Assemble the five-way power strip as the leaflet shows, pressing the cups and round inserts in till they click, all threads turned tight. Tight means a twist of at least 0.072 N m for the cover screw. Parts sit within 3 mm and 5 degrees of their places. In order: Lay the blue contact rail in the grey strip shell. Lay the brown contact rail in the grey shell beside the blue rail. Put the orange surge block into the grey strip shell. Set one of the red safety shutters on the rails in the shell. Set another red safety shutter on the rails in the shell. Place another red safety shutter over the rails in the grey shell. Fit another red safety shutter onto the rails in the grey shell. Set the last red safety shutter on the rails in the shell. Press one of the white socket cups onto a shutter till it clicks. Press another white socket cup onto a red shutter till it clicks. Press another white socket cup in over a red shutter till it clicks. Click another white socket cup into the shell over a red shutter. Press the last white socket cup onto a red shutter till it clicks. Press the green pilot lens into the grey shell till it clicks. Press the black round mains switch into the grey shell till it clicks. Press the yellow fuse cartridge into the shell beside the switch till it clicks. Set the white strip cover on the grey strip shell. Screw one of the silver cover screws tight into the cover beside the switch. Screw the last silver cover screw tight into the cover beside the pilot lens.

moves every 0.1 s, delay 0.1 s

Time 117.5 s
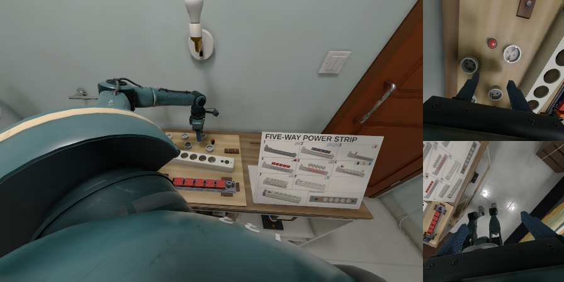C545 R594543248500600499568499427110e609501176 L486631396500600499490499400059e437551345 E547545

L504514534501501500500
L501514520
L500509509
hold
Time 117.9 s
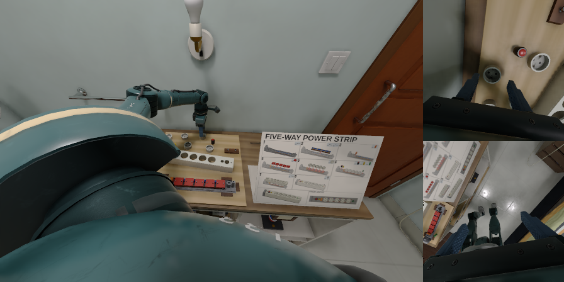C545 R594543248500600499568499427110e609501176 L487636406500600499489499401059e447555347 E547545

hold
L500510500
L500519500
L500521500
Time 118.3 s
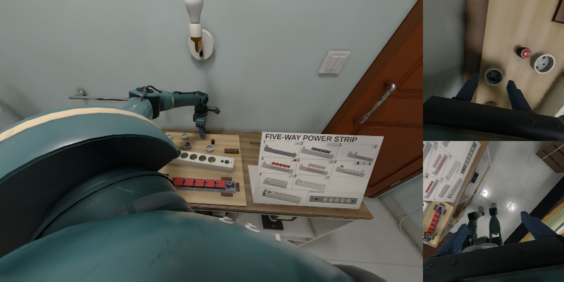C545 R594543249500600499568499427110e609501177 L488638406500600500489500401059e448556347 E547545

L499516500
L500510499
L500505500
hold
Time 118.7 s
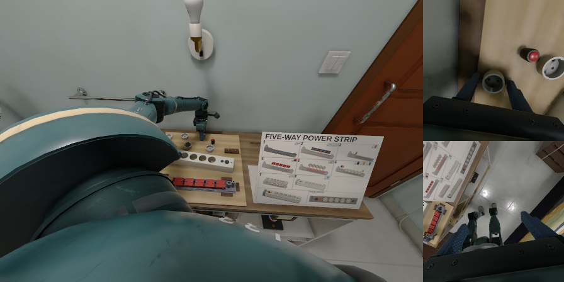C545 R594543248500600499568499427110e609501176 L487644406500600500489500401059e451560347 E547545

hold
L500500500500500500460
L500500500500500500460
L500500500500500500460
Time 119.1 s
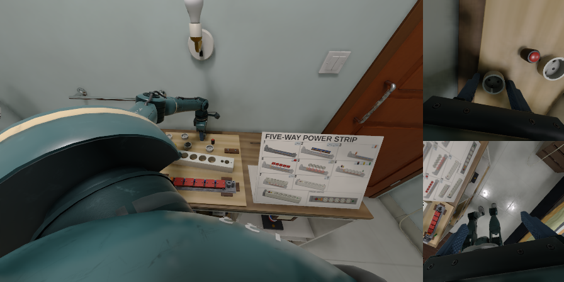C545 R594543248500600499568499427110e609501176 L488645406500600500489500401052e452560347 E547545

L500500500500500500460
L500500500500500500490
L500500500500500500490
L500500500500500500490
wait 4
L500489497
L501479492
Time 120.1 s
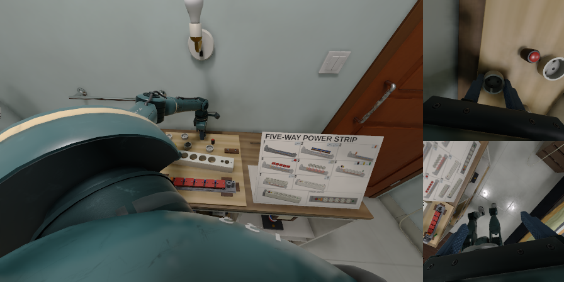C545 R594543248500600499568499427110e609501176 L488645406500600500489500401041e452560347 E547545

L503474479
L505475464500499500500
L507480453
L508485448499499500500e472483492
